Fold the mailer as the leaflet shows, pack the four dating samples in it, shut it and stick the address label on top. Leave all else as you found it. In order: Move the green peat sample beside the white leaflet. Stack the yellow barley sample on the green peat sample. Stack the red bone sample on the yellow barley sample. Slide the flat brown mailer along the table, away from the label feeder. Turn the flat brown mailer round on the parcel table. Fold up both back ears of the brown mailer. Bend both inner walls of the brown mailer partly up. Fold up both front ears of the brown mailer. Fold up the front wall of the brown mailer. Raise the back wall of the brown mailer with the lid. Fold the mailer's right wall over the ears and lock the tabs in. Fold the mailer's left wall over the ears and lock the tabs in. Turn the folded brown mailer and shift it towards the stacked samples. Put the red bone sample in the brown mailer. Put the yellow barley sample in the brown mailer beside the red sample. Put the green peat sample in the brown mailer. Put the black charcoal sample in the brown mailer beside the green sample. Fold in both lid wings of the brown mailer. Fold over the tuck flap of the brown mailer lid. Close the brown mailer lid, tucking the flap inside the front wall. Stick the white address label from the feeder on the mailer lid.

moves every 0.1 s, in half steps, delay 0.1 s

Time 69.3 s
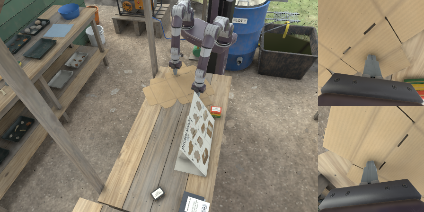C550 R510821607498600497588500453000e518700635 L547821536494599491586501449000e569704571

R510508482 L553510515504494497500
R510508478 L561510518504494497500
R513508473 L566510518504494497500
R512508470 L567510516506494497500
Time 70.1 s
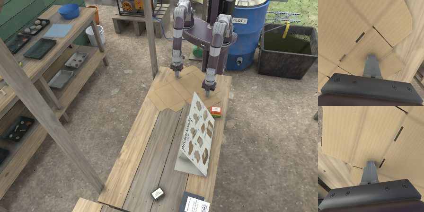C550 R513821599499600497589500454000e521703631 L569821540497600494590500457000e580700568

R512506470 L559510514504494497500
R510506474 L549510511504496497500
R509506484 L530510507
L515510506
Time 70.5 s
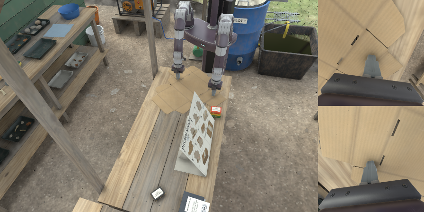C550 R515821593499600497589500454000e523705629 L580821542497600496592501460000e587699567

hold
hold
R500486500 L507488504
R500464500499500502500 L507466504
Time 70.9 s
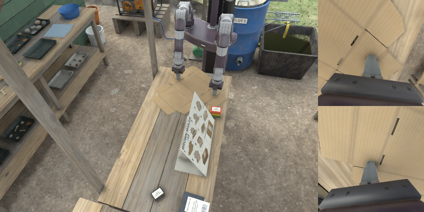C550 R516821592499600497589500454000e523705629 L581822542498600496592501460000e588699567

R502452501 L502452501
R502456505 L500456504
R500474504 L500474504
L499492502
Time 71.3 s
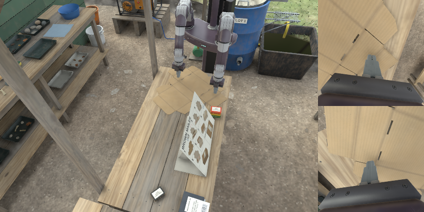C550 R516813592498600496589500454000e524698632 L582814543498600497592500460000e589692571

hold
hold
hold
R500498504
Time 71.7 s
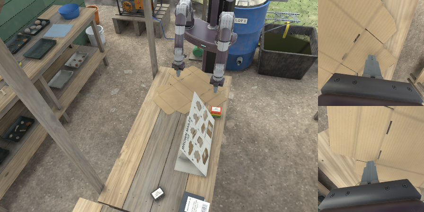C550 R516812592498600497589500454000e524698633 L581813542498600497592500460000e589692571

L498496504
R500498504 L498498504
hold
hold
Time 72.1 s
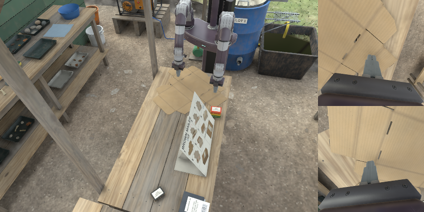C550 R516812592498600497589500454000e524698633 L581813543498600497592500460000e589691571

hold
B499502499
B495509497
B489520493
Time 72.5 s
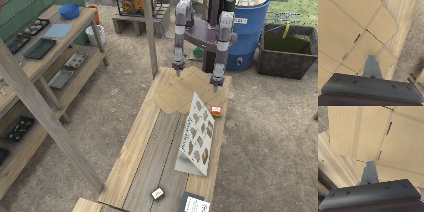C550 R516812592498600496589500454000e524698633 L581813542498600497592500460000e589691571

B483531490
B478540487
R507498499 B474547485
B471553483
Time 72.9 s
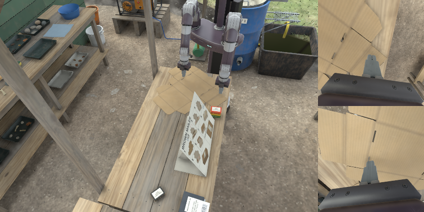C550 R529812590498600496587500451000e537697631 L593813538498600497590500457000e600691567

B470556482
B470556482
B470556483
B471554483
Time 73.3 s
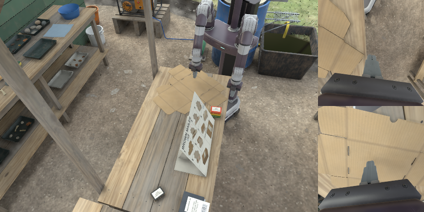C550 R551812584498600497584500446000e560698625 L612813529498600497588500452000e620692558

B474548485
B478541487
B482532490
B488523492
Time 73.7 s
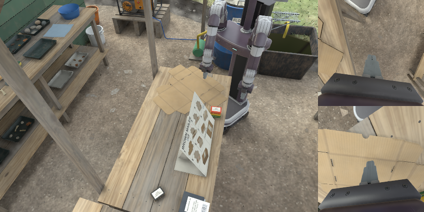C550 R569811580497600496582500443000e580698619 L628812522497600496586500448000e637692549

B494512496
hold
hold
hold
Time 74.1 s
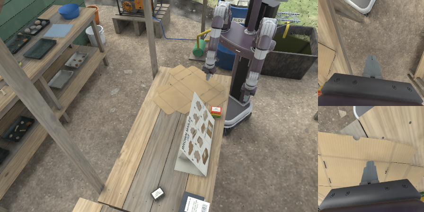C550 R572812577498600497581500442000e587698617 L630813519498600497585501448000e642691546

hold
hold
hold
hold
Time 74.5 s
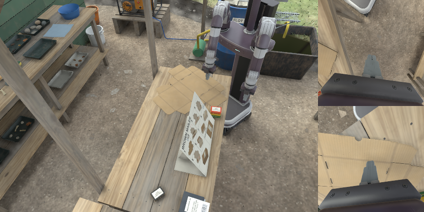C550 R573812578498600497581500442000e587698617 L630813519498600497585500448000e642692547

hold
hold
hold
R470498509500506500529 L469498503500506500529
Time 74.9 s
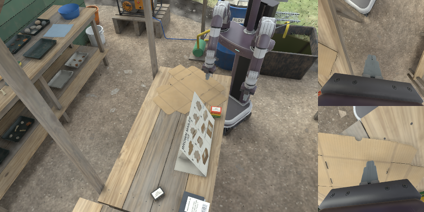C550 R572812578498600497581500442000e587698617 L630813519498600497585500448000e642691547

R434500516501512498500 L432498504501514503500
R407502524499514497500 L403498506501516503500
R395502529498512499500 L390498506501516503500
R388500530498514499500 L383498505501516503500
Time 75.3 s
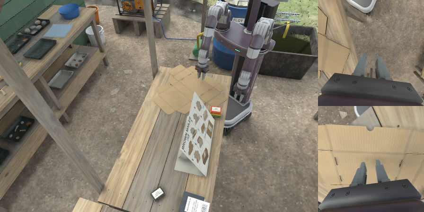C550 R557812581499600497576499435029e579699619 L615813520497600498580501440029e635693548

R385500531498514499500 L381498505503516504500
R385498531498514499500 L381498505503516504500
R385500531498514499500 L381498505503516504500
R385500531498512499500 L379498504503516504500
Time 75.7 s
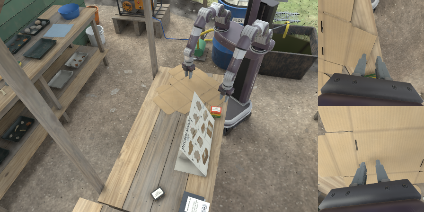C550 R532812587501600495569496428029e564704625 L589813521496600500572503431029e622699552

R388500530496512498500 L383498505503516504500
R400500529496514500500 L395498504503516506500
R416500525496512500500 L410498506503516506500
R436498517497508501500 L432498504503512504500
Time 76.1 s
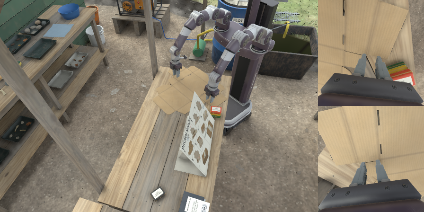C550 R509813593502600493562493422029e552712632 L565813522494600503563506423029e610709554

R455498512499506502500 L451498503501506503500
R477498505 L474498502
R494498503
hold
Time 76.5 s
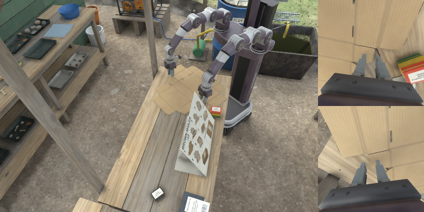C550 R500813595502600492559492420029e547718634 L556813522493600504560508420029e605717556

hold
hold
hold
R503498499 L503500499
R504498497 L504500497
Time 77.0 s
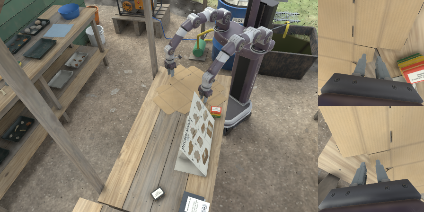C550 R501813595502600492559493420029e547718635 L556813522492600504560508420029e606716555

R504498497 L504498497
hold
hold
R503522499 L499520502
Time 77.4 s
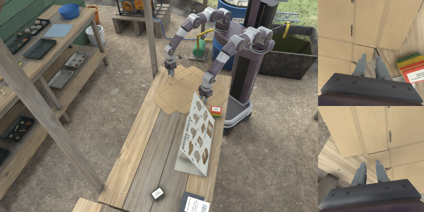C550 R501813595502600492559493420029e547718634 L556813522492600504560508420029e606717555

R503542495498498499500 L496542503
R502546492498496499500 L495546502
R501536494 L497536501
R504518497 L502520501
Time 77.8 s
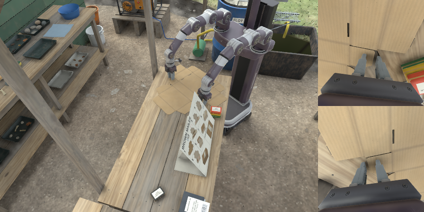C550 R501821593503600492560492421029e546725633 L555821522493600504560508420029e604723554

R503512499
hold
hold
R507508495 L499506506
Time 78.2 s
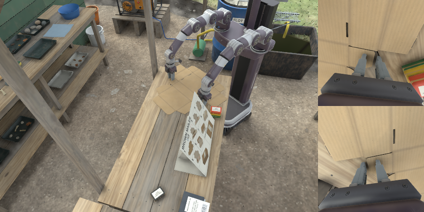C550 R501821593502600492561492421029e546727633 L555822522492600504560507420029e604725554

R510506490 L494506511
R512506486 L491504516
R514504487 L491504516
R512500491 L495500513
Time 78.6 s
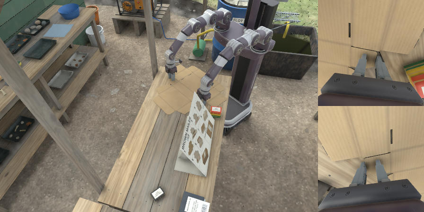C550 R502821592502600492561492421029e546727632 L554822523493600504560507420029e603725555

R512494491 L496494511
R512482491 L496482511
R512468491 L495468513
R515456485 L489456519
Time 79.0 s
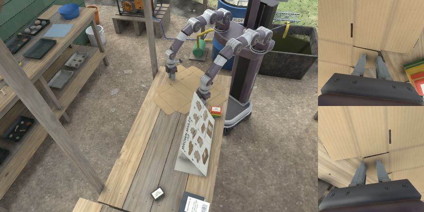C550 R502819591502600492561493421029e547725632 L553820524493600503560507421029e603723556

R515450485 L489452519
R521450478 L481450526
R527454467498500499500 L474454536502500501500
R535464457497500496500 L469464544504500502500
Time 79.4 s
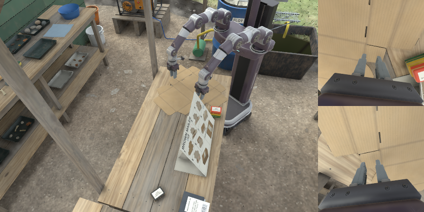C550 R506809586502600491561492421029e550717630 L549810529492600504560508420029e603716559

R540474451496500495500 L463474551505500503500
R542490448496500495500 L461490554507500504500
R544504449492500493500 L463504555508500507500
R542520452489500492500 L465520551510500508500
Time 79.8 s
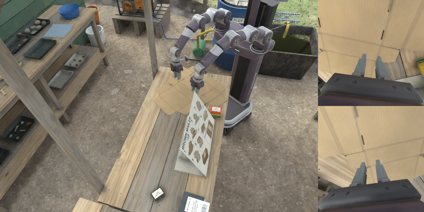C550 R515805575505599488560488421029e554715626 L541806540490599508560512421029e600714564

R536532458487500491500 L468532546512500511500
R530544466487500491500 L473544537514500512500
R523550474487500491500 L480548528512500511500
R514546483489500494500 L490546518508500507500
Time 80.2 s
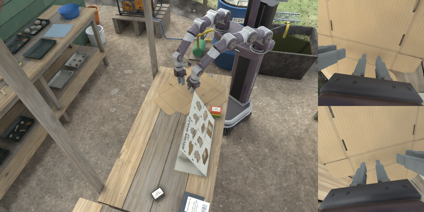C550 R522813566512597480559477423029e556722622 L534814549483597517559523422029e597720567

R507528495 L498528508
R500484504504500505500 L505484498495500497500
R491442516512500511500 L511440488487500491500
R477420533514500512500 L525420471485500490500
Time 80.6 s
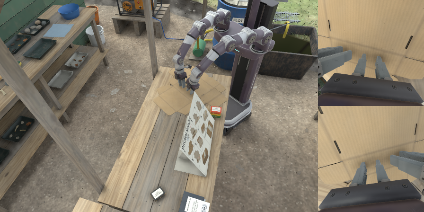C550 R522815565511597480559477423029e556726622 L534815549484597516559523422029e596724567

R467422555513500509500 L543424455487500491500
R470444575509500505500 L564446453492500493500
R480470590505500503500 L582468458496500495500
R485486599 L592484461
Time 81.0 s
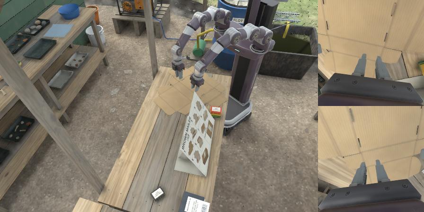C550 R516802578506599486560486421029e556712626 L544802540489599509560514421029e601711566

R484494603504500502500 L596494462497500496500
R483502602 L596504459
R481510601504500502500 L594510458497500496500
R481518601505500503500 L592518457497500496500
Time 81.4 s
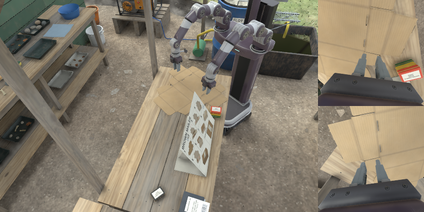C550 R513801599504599488560488421029e554702637 L564802531490599507560512421029e610701561

R481524597 L590524456497500496500
R482534583504500502500 L577534460497500496500
R482542570504500502500 L565542465497500496500
R485542553 L547542473496500498500
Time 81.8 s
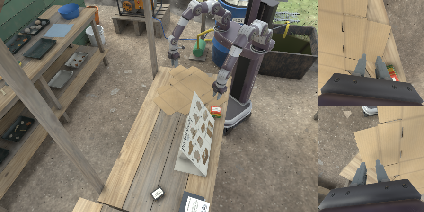C550 R508808618503599490560490421029e550701646 L581808522492600505560509421029e618700554

R488534534 L528534481
R495518518502500501500 L515518490
hold
R502498501 L504498502
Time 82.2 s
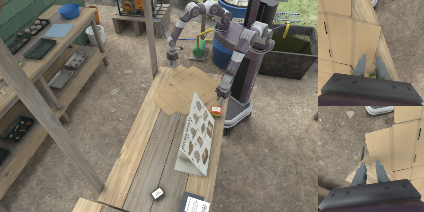C550 R506814624503600491560491421029e546705649 L586814518492600504560508420029e620704550

hold
hold
hold
R499498477 L478498502
R496500450 L452498504
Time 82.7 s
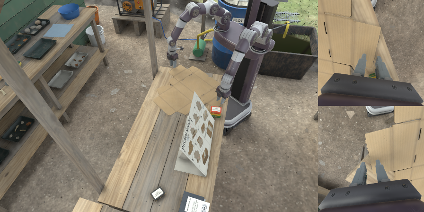C550 R506814624503600491560491421029e546705649 L586814518492600504560508421029e620704550

R491502429 L431500505
R490500419 L421502507
R491500413501500503500 L417502507499500502500
R492502416 L420504509
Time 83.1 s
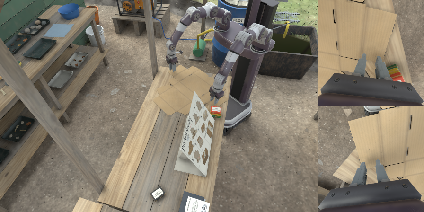C550 R504814610503600492560492421029e546711642 L573815519493600504560508421029e613709552

R496514432 L438516509
R500528450 L458530509498500504500
R502534471 L478532506
R503528490 L492526507
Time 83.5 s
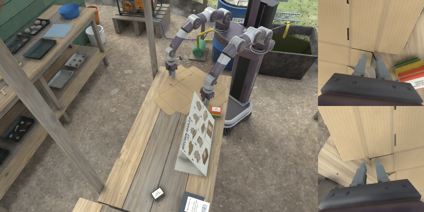C550 R503818595502600493560493421029e547721633 L558819521492600504560508421029e606719554

R507516495 L495514509
R510506494 L496504511
R512506491 L492506514500500500500
R513506489 L492506514
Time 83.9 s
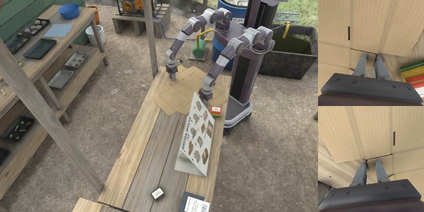C550 R503821592501600492561493421028e547725632 L557821522491600503560508420029e605722555

hold
R507506495
hold
hold
